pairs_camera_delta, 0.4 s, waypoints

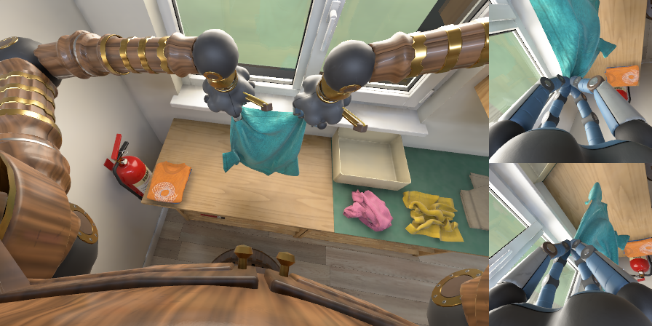R 198 -145 655, 7 6 100, -100 4 7, 0, tips 0 -8 181, 9 0 183, 1 11 180, -11 -1 181. L -31 -176 672, 7 5 100, 29 96 -7, 1, tips 0 11 180, 11 -2 180, 0 -9 179, -12 -2 180. Base. Camera 1894, 0 -47 -88

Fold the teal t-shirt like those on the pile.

R: position x=+0 y=+0 z=+0 rotation rx=+0.0 ry=+0.0 rz=+0.0 thumb thumb_x=+0 thumb_y=+30 thumb_z=-22 index index_x=-46 index_y=-1 index_z=-35 middle middle_x=-1 middle_y=-40 middle_z=-32 ring ring_x=+42 ring_y=+2 ring_z=-32 | L: position x=+1 y=+2 z=+0 rotation rx=+0.0 ry=+0.0 rz=+0.0 grip=-1 thumb thumb_x=+0 thumb_y=-28 thumb_z=-19 index index_x=-39 index_y=+2 index_z=-30 middle middle_x=+0 middle_y=+37 middle_z=-30 ring ring_x=+39 ring_y=+2 ring_z=-30 | base forward=+0 left=+0 turn_left=+0.0
